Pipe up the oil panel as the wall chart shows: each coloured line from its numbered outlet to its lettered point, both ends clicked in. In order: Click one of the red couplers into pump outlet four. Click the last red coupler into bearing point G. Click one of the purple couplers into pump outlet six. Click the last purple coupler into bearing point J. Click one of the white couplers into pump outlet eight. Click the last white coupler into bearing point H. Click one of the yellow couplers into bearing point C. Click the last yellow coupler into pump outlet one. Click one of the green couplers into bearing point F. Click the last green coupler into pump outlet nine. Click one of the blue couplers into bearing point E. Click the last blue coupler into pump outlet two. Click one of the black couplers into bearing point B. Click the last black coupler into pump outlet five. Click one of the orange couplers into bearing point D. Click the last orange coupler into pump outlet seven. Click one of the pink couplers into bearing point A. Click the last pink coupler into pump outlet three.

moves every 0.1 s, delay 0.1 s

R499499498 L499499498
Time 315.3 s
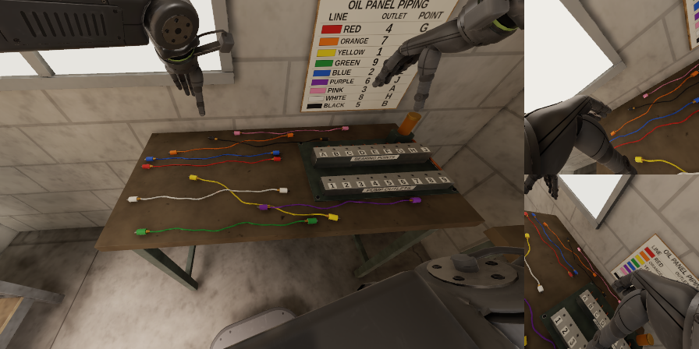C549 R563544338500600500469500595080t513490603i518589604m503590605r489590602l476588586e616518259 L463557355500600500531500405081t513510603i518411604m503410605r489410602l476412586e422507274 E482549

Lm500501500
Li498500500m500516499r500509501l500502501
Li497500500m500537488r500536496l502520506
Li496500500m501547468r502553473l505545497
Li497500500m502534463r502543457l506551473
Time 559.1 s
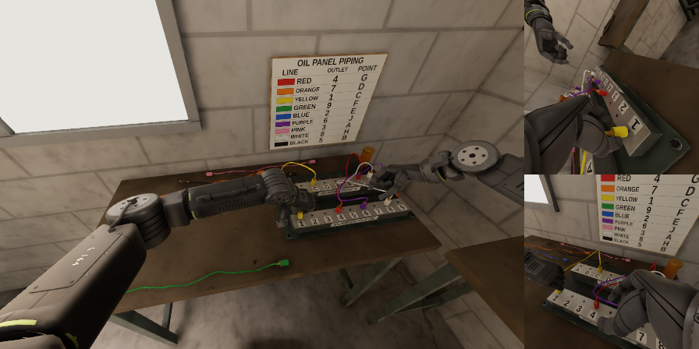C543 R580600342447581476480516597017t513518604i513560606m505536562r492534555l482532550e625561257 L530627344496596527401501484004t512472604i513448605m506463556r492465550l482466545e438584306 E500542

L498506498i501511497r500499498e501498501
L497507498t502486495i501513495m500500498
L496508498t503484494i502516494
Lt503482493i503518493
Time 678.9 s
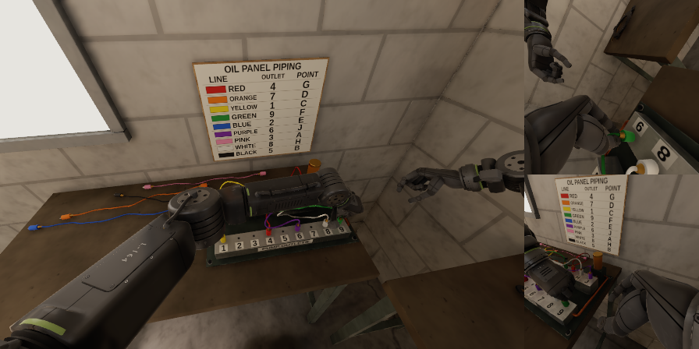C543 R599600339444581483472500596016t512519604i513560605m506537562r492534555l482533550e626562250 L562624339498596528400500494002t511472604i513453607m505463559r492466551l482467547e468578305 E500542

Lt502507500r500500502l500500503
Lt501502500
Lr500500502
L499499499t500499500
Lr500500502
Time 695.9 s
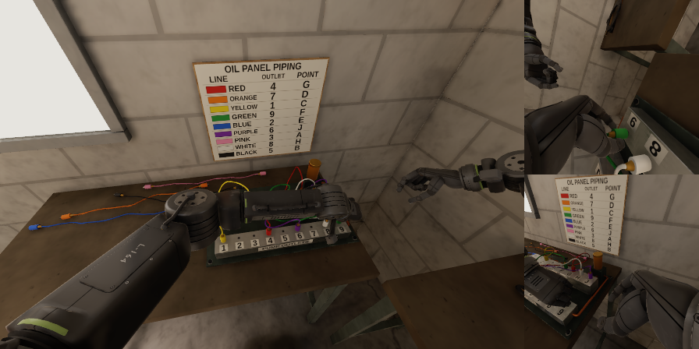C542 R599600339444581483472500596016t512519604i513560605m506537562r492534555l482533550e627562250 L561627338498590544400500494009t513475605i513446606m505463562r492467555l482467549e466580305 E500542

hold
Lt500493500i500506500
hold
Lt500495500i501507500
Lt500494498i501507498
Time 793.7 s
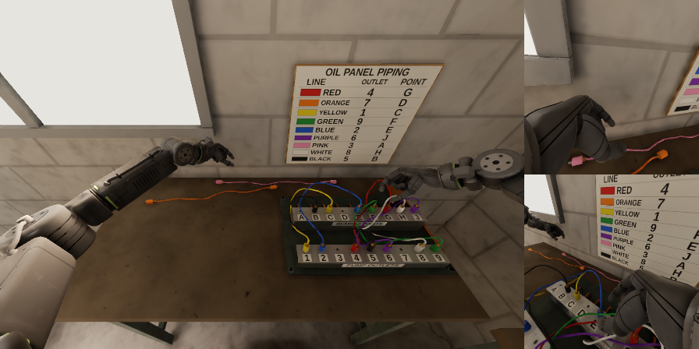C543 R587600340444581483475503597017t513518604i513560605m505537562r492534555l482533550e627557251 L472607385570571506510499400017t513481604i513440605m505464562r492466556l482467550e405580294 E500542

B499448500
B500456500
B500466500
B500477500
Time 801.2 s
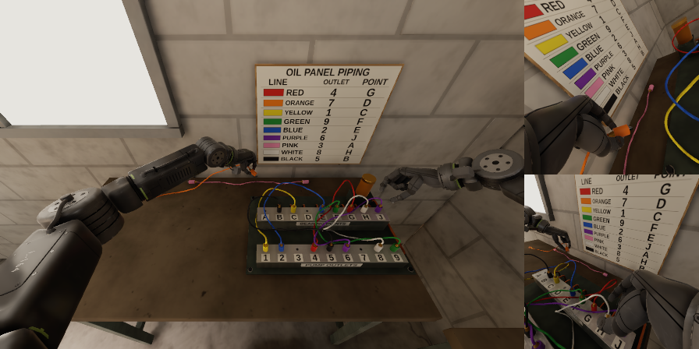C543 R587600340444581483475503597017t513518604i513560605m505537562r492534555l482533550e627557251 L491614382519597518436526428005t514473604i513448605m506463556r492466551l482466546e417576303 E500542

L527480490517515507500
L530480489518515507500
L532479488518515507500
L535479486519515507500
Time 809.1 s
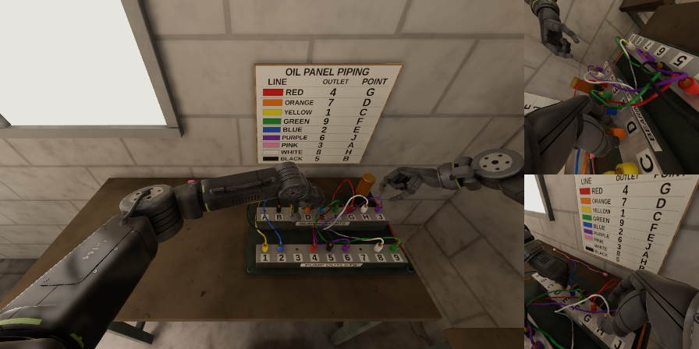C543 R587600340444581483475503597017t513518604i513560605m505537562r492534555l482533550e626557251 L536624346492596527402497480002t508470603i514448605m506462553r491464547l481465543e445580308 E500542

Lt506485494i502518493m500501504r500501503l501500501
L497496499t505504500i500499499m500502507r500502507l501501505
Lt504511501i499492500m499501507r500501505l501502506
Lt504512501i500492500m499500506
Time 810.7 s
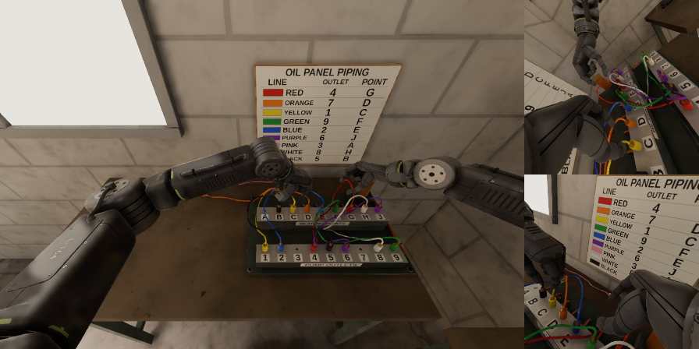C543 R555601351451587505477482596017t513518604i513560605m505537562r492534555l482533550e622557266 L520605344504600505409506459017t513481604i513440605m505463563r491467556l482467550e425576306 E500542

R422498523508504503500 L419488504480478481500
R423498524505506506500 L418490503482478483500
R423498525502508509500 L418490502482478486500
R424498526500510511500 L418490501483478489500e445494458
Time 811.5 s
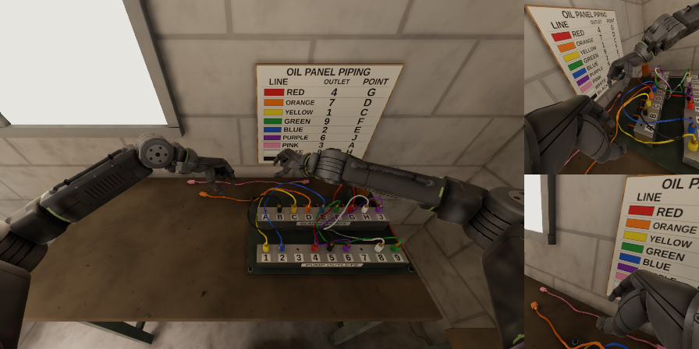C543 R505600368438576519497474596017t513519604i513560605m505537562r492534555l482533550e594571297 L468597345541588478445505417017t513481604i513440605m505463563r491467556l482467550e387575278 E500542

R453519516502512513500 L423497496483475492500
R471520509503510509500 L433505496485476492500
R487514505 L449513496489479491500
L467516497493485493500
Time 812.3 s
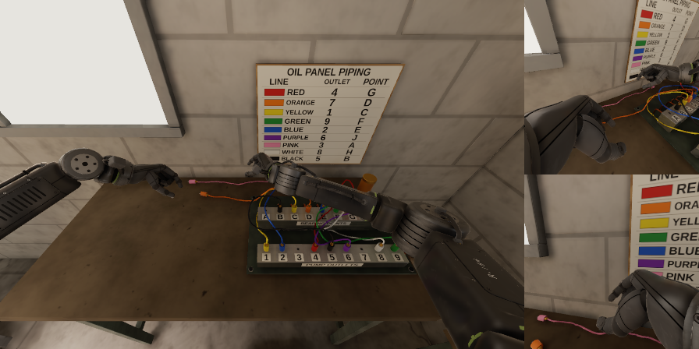C542 R488606375431566530514472595017t513519604i513560605m505537562r492534555l482533550e580585300 L438600344562575479480489403017t513481604i513440605m505463563r491467556l482467550e377570261 E500542

hold
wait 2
R503499499 L503499499
L504499499
R503499499
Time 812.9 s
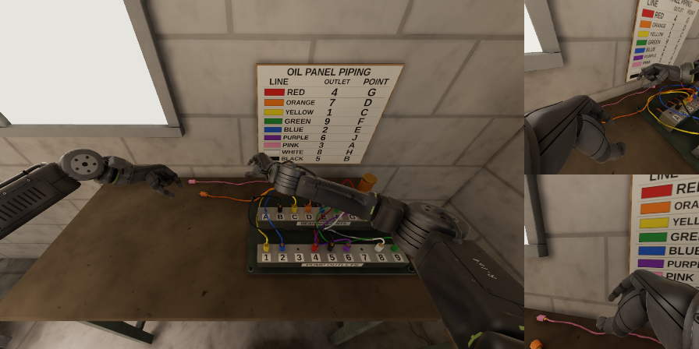C543 R489606375431566530514472595017t513519604i513560605m505537562r492534555l482533550e581585300 L438600344562575479480489403017t513481604i513440605m505463563r491467556l482467550e377571261 E500542

hold
hold
hold
B500503500
B500512500
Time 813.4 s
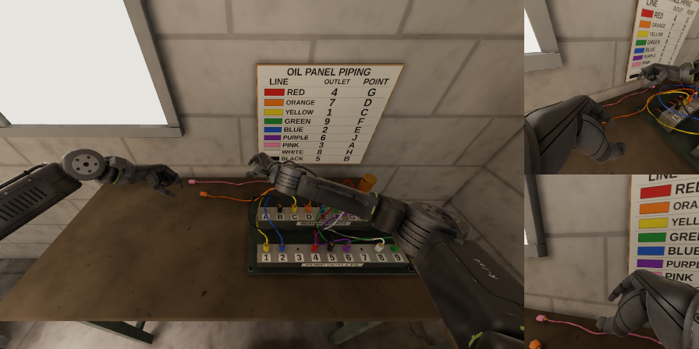C543 R489606375431566530514472595017t513519604i513560605m505537562r492534555l482533550e581585300 L439600344562575479480489403017t513481604i513440605m505463563r491467556l482467550e377571261 E500542

B500526500
B501539500
R494500499 B501548500
B501553500
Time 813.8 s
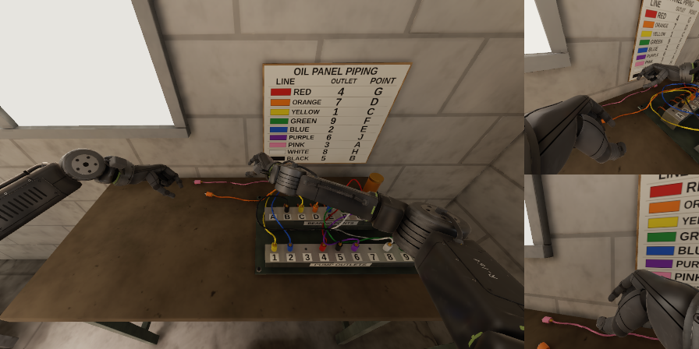C542 R488606375431566530514472595017t513519604i513560605m505537562r492534555l482533550e578585300 L438600344562576479480489403017t513481604i513440605m505463563r491467556l482467550e374571261 E500542

B501552500
B501546500
B500537501
B500525500
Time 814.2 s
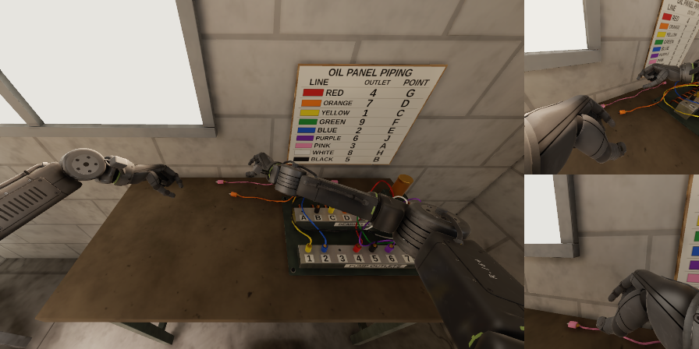C543 R490606375432567530514472595017t513519604i513560605m505537562r492534555l482533550e581585300 L439600344563575479480489403017t513481604i513440605m505463563r491467556l482467550e376571261 E500542

hold
hold
hold
hold
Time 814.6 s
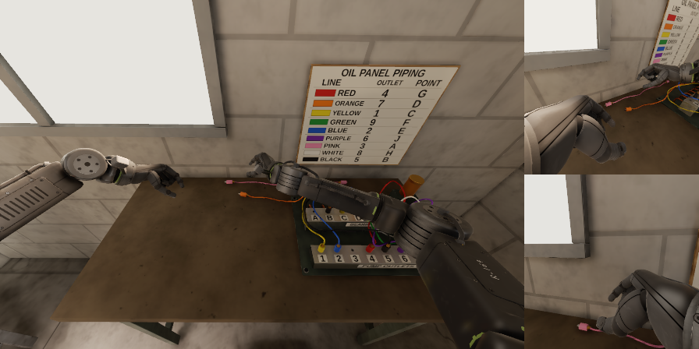C543 R490606375431566530515472595017t513519604i513560605m505537562r492534555l482533550e582585300 L440600344562576479480489403017t513481604i513440605m505463563r491467556l482467550e377571262 E500542

hold
hold
hold
hold
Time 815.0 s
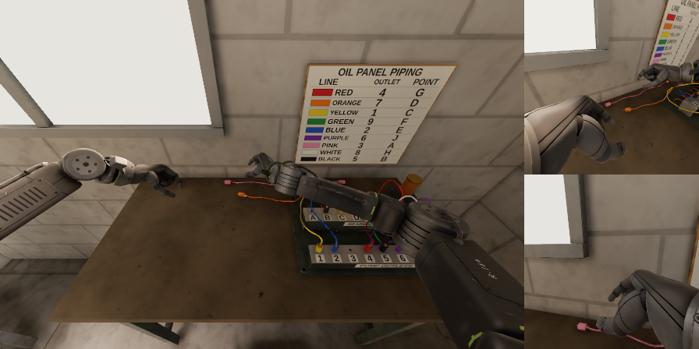C543 R489606375431566530514472595017t513519604i513560605m505537562r492534555l482533550e581585300 L439600344562575479480489403017t513481604i513440605m505463563r491467556l482467550e377571261 E500542

hold
hold
hold
hold
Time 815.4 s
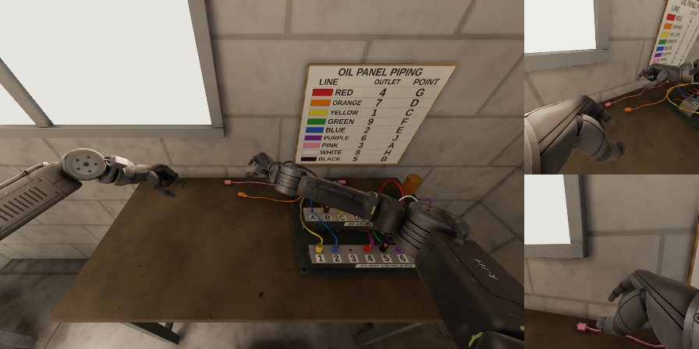C543 R489606375431566530514472595017t513519604i513560605m505537562r492534555l482533550e581585300 L439600344562575479480489403017t513481604i513440605m505463563r491467556l482467550e377571261 E500542

R501510500495503498500
R503522500490505496500
R504536501486507495500
R506544500485506495500
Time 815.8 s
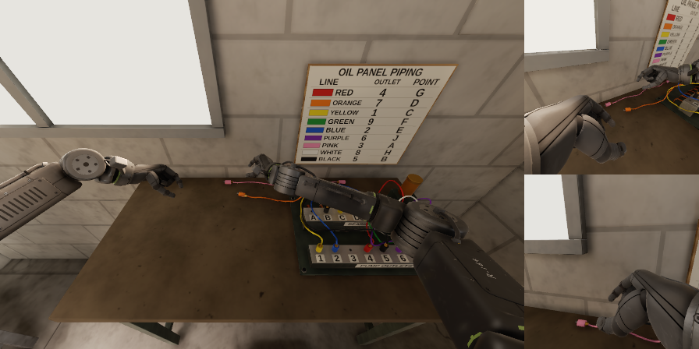C542 R489609375433569528516476596017t513519604i513560605m505537562r492534555l482533550e580585301 L439600344562575479480489403017t513481604i513440605m505463563r491467556l482467550e377571261 E500542

R506545499485504497500e489504502
R506540498487501498500
R502530499490500499500
R498523499492500499500
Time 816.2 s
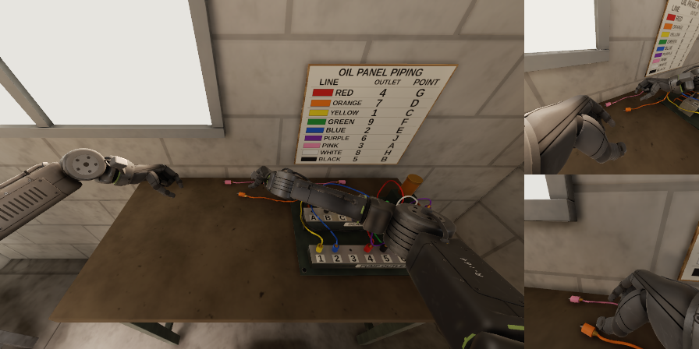C543 R491626375438576518520493598017t513519604i513560605m505537562r492534555l482533550e576587301 L439600344562575479480489403017t513481604i513440605m505463563r491467556l482467550e377571261 E500542

R496517500
R495512500496500499500
hold
R499502500
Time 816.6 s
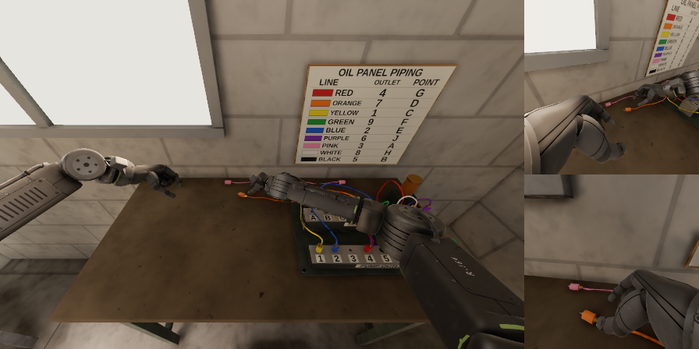C543 R490631375438577513520499598017t513519604i513560605m505537562r492534555l482533550e573588301 L439600344562575479480489403017t513481604i513440605m505463563r491467556l482467550e377571261 E500542

hold
hold
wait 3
R494507499501504501500t499501500i500499500
R486515499501508501500t500506499i501494499r500500499l501500499
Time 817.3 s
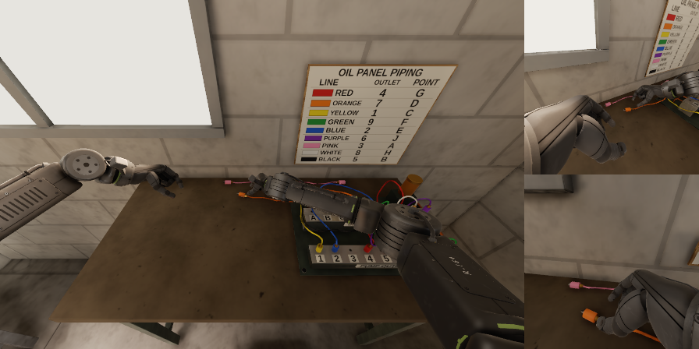C543 R489632375439578513520500598017t513519604i513560605m505537562r492534555l482533550e572588302 L439600344562575479480489403017t513481604i513440605m505463563r491467556l482467550e377571261 E500542

R482521500500508500500t500502500i500498500r500500501l501500500
R484522501500506500500t500502500i500498500r500500501
R489519502t500505499i500494499m500500499r500500499l500500499
R494516501t500501500i500499500m500500501r500500499l500499500
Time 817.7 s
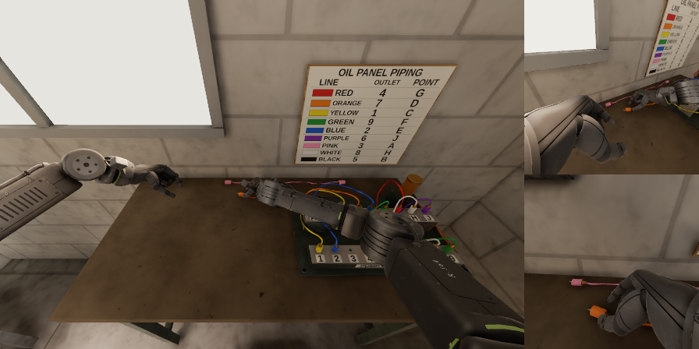C543 R484639376439578518528500596012t513522604i513557605m505537562r492534556l482533550e564594301 L439600344562575479480489403017t513481604i513440605m505463563r491467556l482467550e377571261 E500542

Rt500504499i500496499m499500500l500500499
Rt500498501i500503501m500500501r500500501l500500501
R500503498t499498501
Ri499503501
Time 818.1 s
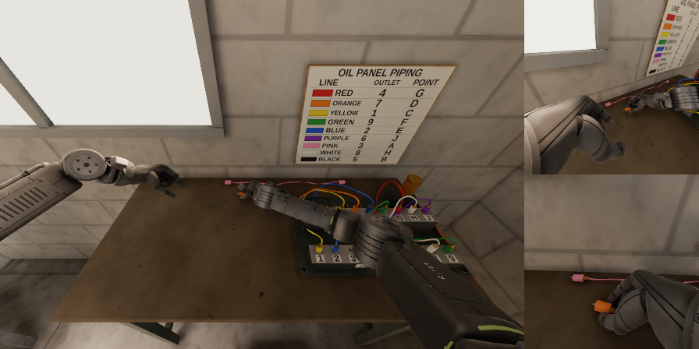C542 R482642377439577518529500596008t514525604i513554605m505537562r492534555l482533550e562595301 L439600344562575479480489403017t513481604i513440605m505463563r491467556l482467550e377571262 E500542

Rt498496501
Ri499503501
Rt498499501i499501501
Rt499503500i500496500
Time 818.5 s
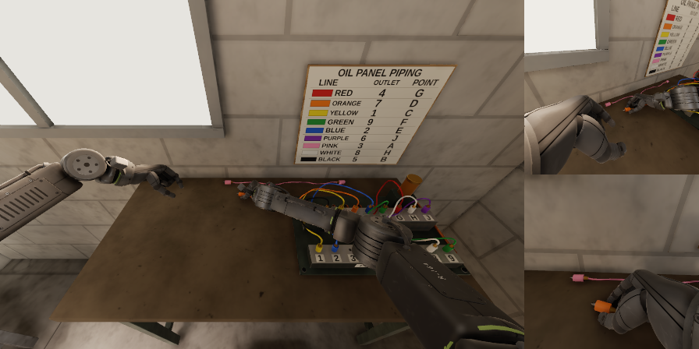C542 R482642377439577519529499596008t514525604i513554605m506537562r492534556l482533550e562595301 L439600344562575479480489403017t513481604i513440605m505463563r491467556l482467550e377571262 E500542

Rt499504500i500495500
Rt499505500i501494500
Rt498501500i500495500
Rt499505498i500494498r500500499
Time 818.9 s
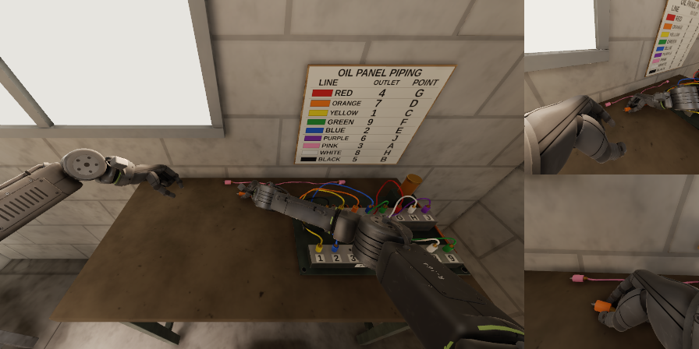C542 R482641377439577519529499596005t514527605i513552606m506537562r492534556l482533550e562595301 L439600344562575479480489403017t513481604i513440605m505463563r491467556l482467550e377571262 E500542

Rt499509497i501490496m500500498r500500498l500500498
Rt500513496i502487495m500500497r500500497
Rl501500498
Rm500500497r500500498l501501498
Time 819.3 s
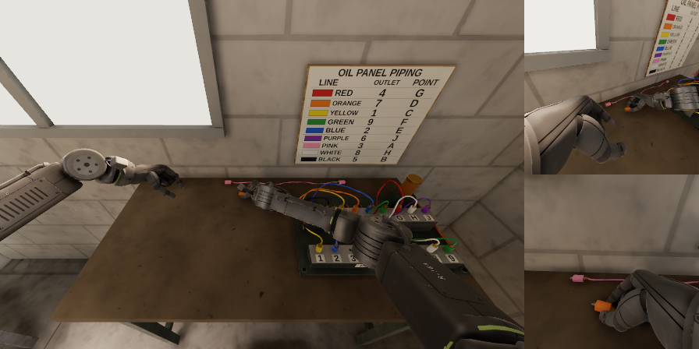C542 R482642377439577519529499596003t514528604i513551606m506537560r492534553l482533548e562595301 L439600344562575479480489403017t513481604i513440605m505463563r491467556l482467550e377571262 E500542

Rr500500498
Rm500500497r500500498l500500498
hold
Rm500500497r500500498l500500498
hold
R500497499499498498500t500510497m500500498r500500498l500500498e500492505
R498482500498493495500i501488496m500500498r500501498l500501498e502480511
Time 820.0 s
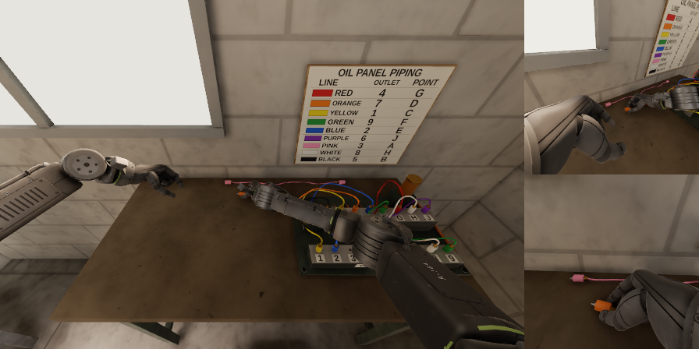C542 R482642377439577519529499596003t514528604i513552606m506537555r492534550l482534545e562594301 L439600344562575479480489403017t513481604i513440605m505463563r491467556l482467550e377571262 E500542

R499465501498489491500t500509497i501489496m500501498e505466516
R504448501498485488500t500508498i501490497
R512441499499482487500t500507498i501491498r499501499
R523439498499480486500t501508497i502491497
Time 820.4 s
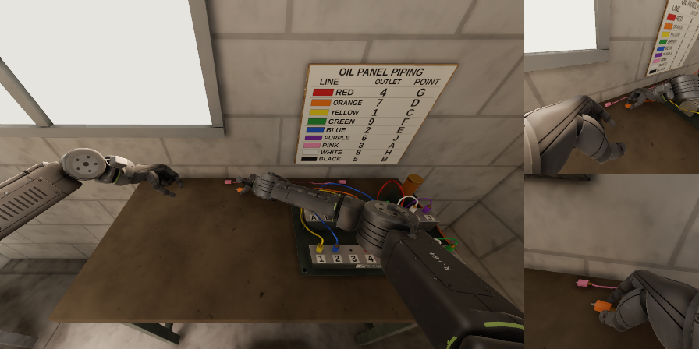C543 R483631376446584510516499599004t513527605i513551605m506538553r492535548l482535543e565582306 L439600344562575479480489403017t513481604i513440605m505463563r491467556l482467550e377571261 E500542

R532441497500480487500t501510497i502490497r500501500
R541445496500480487500r500501500
R547450494501481488500i501491497e537461496
R552454493502481488500t501509498
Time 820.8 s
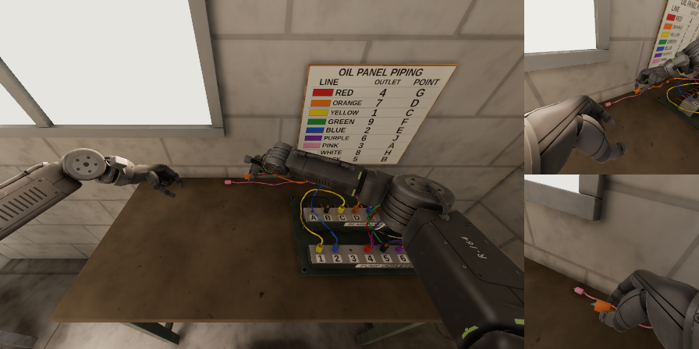C543 R493612376459591499494498600004t514527604i514551606m506538553r492536547l482535543e576568307 L439600344562575479480489403017t513481604i513440605m505463563r491467556l482467550e377571261 E500542

R556459491503481488500
R559463491503481488500
R561467490503482488500
R562470489504483488500
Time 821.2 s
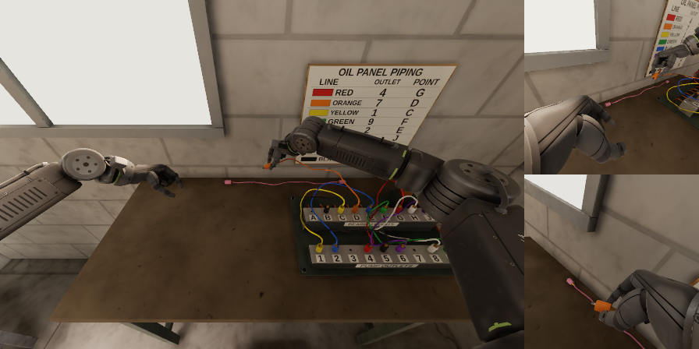C543 R509600374470595495475497597005t514527605i513551606m506538553r492536547l482535543e586561303 L439600344562575479480489403017t513481604i513440605m505463563r491467556l482467550e377571261 E500542

R563473488505483488500e536484477 Le501501502
R564476486506483488500
R565479484506483488500
R565481481506484488500
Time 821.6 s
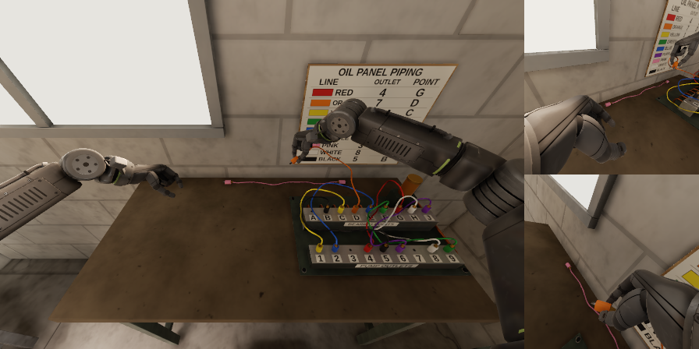C543 R533590369487599497454496589005t514527605i513551606m506538553r492536547l482535543e602555293 L439600344562575479480489403017t513481604i513440605m505463563r491467556l482467550e377571261 E500542

R565484478507484488500
R564487475508484489500
R563490471509484489500
R562493467509484489500
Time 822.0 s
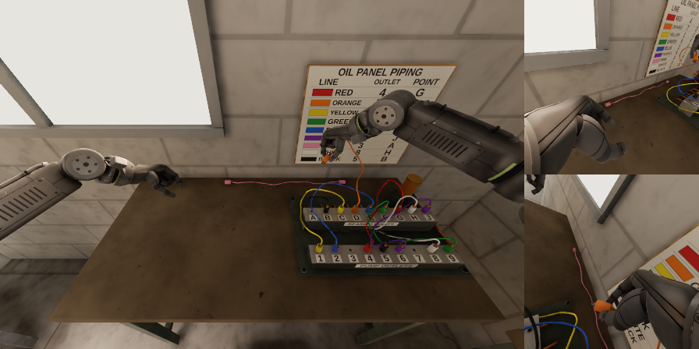C543 R554585363499600505438496578005t514527605i513551606m506538553r492536547l482535543e613554281 L439600344562575479480489403017t513481604i513440605m505463563r491467556l482467550e376571261 E500542

R561496464509485489500
R559500460510485489500
R557503457510486490500
R555505455511486490500
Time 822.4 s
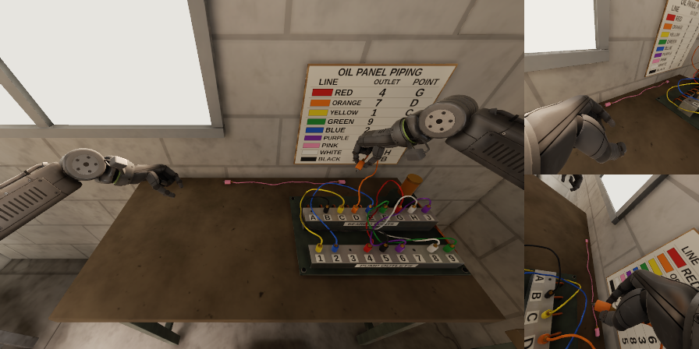C542 R574584352510598517425496566005t514527605i513551606m506538553r492536547l482535543e624556263 L439600344562575479480489403017t513481604i513440605m505463563r491467556l482467550e376571261 E500542

R553508453512486491500
R552510451512485491500
R549514449513485491500
R545518447514485491500e503498427
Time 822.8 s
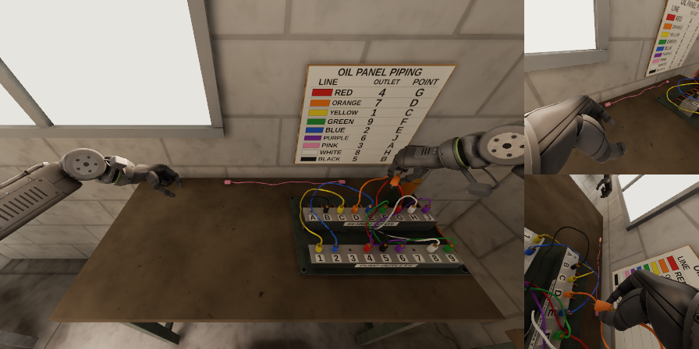C542 R591587337515593533415496552005t514527605i513551606m506538553r492536547l482535543e629555240 L439600344562575479480489403017t513481604i513440605m505463563r491467556l482467550e376571262 E500542

R540524447515486492500e497500428
R533531450516485493500e493504434
R526538457516485494500
R518544467516484494500
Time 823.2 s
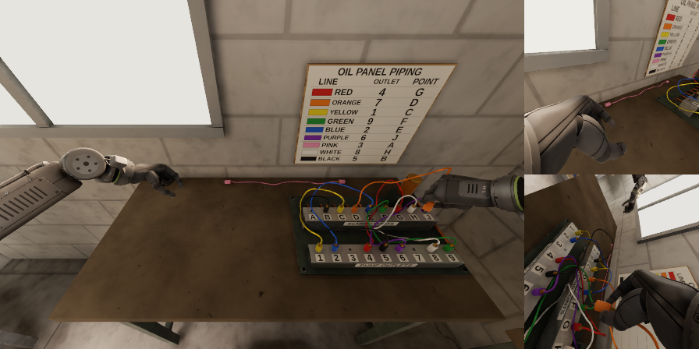C542 R604595321516584551407496535005t514527605i513551605m506538553r492536547l482535543e627556217 L439600344562575479480489403017t513481604i513440605m505463563r491467556l482467550e376571262 E500542

R513548478516484495500t501507498i501494498
R509550487516484496500t500505499i500496499m500499502r500500501l500500501
R507548493515484497500m500499503r500499502l500500502
R505542496512486498500r500499502
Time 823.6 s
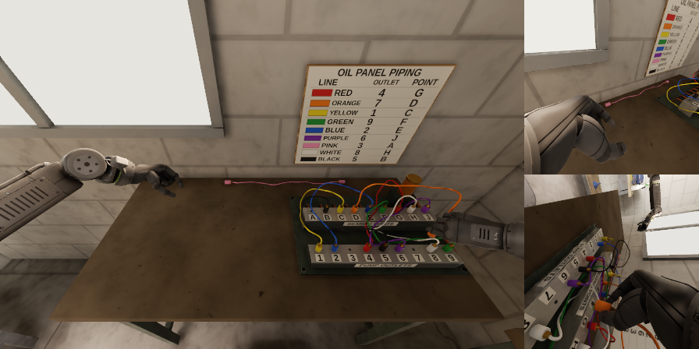C542 R608611315509572568402496517005t514527605i513552606m506537554r492536548l482535543e625562211 L439600344562575479480489403017t513481604i513440605m505463563r491467556l482467550e376571262 E500542

R503533498510489498500m500500502l501499502
R501524499507492499500
R500516500505495499500
R499509500
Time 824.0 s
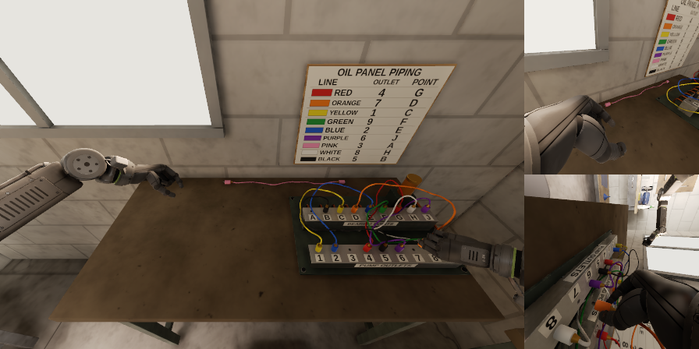C542 R609621315501565576400496505005t514527605i513552606m506537556r492535550l482534545e625566213 L439600344562576479480489403017t513481604i513440605m505463563r491467556l482467550e376571262 E500542

hold
hold
hold
hold
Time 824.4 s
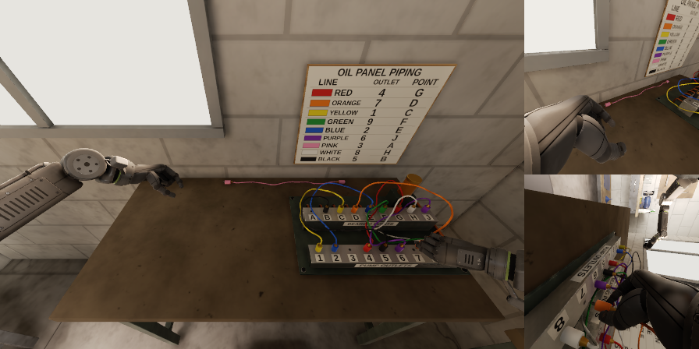C542 R609623315500563578400496503005t514527605i513552606m506537556r492535550l482534546e625567214 L439600344562575479480489403017t513481604i513440605m505463563r491467556l482467550e376571262 E500542

R500499499
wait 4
R499500499
R498500499
hold
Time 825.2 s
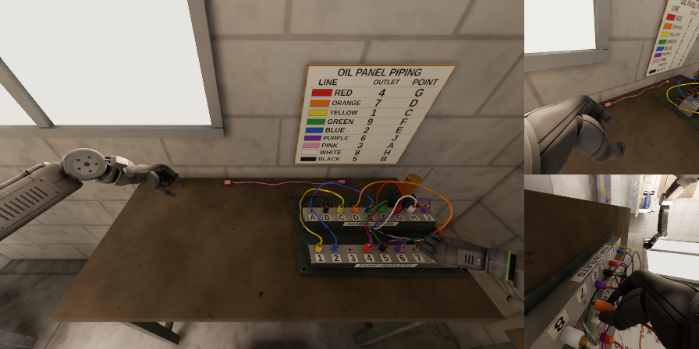C542 R609623315500563578400496503005t514527605i513552606m506537556r492535550l482534546e626567214 L439600344562575479480489403017t513481604i513440605m505463563r491467556l482467550e376571262 E500542

hold
hold
R500504500500500497500
R500508502500499495500
R500509502t500506498i501494498r500500501
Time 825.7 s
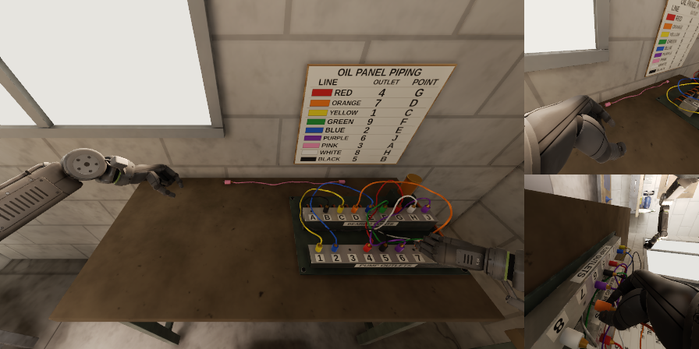C542 R609624315501563578400498503005t514527605i513552606m506537556r492535550l482534546e626567215 L439600344562575479480489403017t513481604i513440605m505463563r491467556l482467550e376571262 E500542

R500508502
R499506501
R499504500499501500500
R500501500494501500500
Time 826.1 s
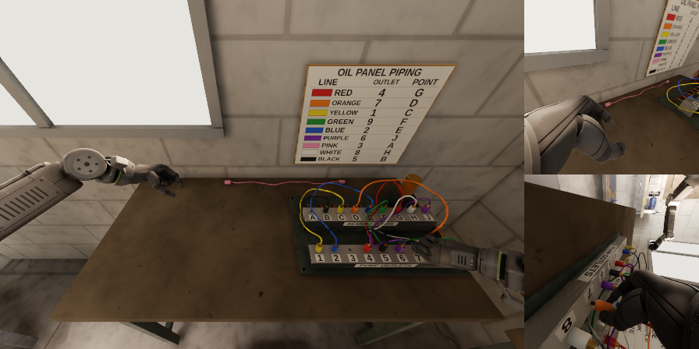C542 R609627316502563578400501502004t513527605i513552605m506537556r492535551l482534546e626567216 L439600344562575479480489403017t513481604i513440605m505463563r491467556l482467550e376571262 E500542

R500500500487500500500
R500499501482500500500
R500499502479500500500t502507498i501493498r500500499l500500499
R500498502479501500500t501508498i502491498m500500499l500501499
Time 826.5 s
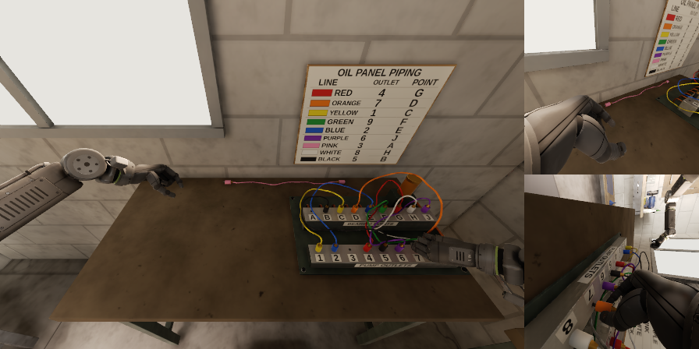C542 R609627316502574568400501502004t513527604i513552605m506537556r492535551l482534546e628563222 L439600344562575479480489403017t513481604i513440605m505463563r491467556l482467550e377571262 E500542

R500498501479500500500t501509497i502490497m500500498r500501498l500501498
R500498501479500501500t501510497i502488496
R500498501479500501500t501509498i501490497m500500498r500501498
R500498502479501501500t501508498i501491497
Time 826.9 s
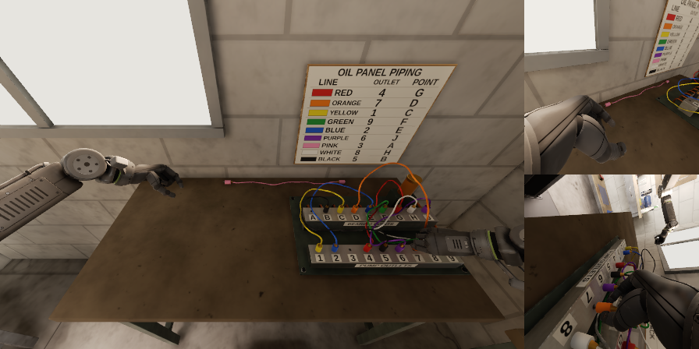C542 R609627316502588548400501502004t512528604i513551605m506537554r492536549l482535544e629560230 L439600344562575479480489403017t513481604i513440605m505463563r491467556l482467550e376571262 E500542

R500499501480501500500t502505498i501494498m499500500
R500499501485500500500m500500501r500499501l500500501
R500499500m500500502
Rt502506499
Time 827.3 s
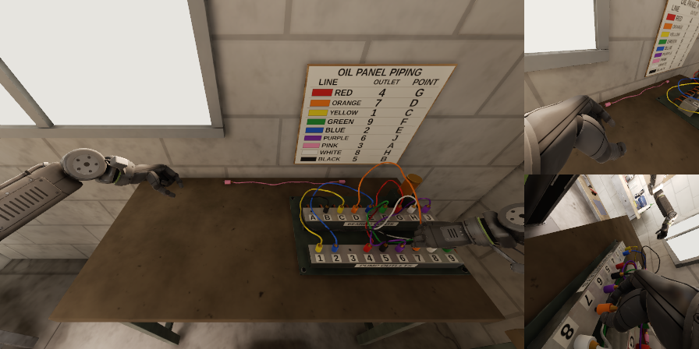C542 R609627316501596529400501502005t512527604i513551605m506537554r492535548l482535544e629559237 L439600344562575479480489403017t513481604i513440605m505463563r491467556l482467550e376571262 E500542

hold
hold
hold
hold
